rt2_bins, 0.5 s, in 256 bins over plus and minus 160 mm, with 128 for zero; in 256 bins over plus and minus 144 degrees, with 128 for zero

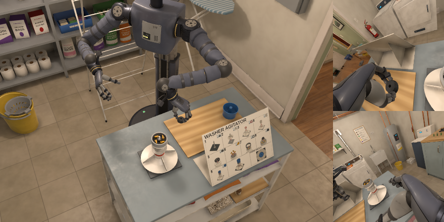R 504 -34 290, -11 88 -47, 99 13 0, 96, tips 15 -12 123, 21 106 124, 4 106 125, -13 107 122, -28 104 102. L 474 356 216, -1 0 -100, 9 -100 0, 27, tips 15 -25 124, 24 -68 125, 6 -67 125, -10 -42 56, -22 -42 51. Base. Camera 1506 731 1455, -62 -28 -73, -43 90 2

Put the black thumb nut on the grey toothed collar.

0 128 128 128 128 128 128 0 128 128 128 128 128 128 128 128 128 128 128 128 128 128 128 229 97 157 128 128 121 221 128 128 128 128 128 128 128 128 128 128 128 128 128 128 128 128 128 128
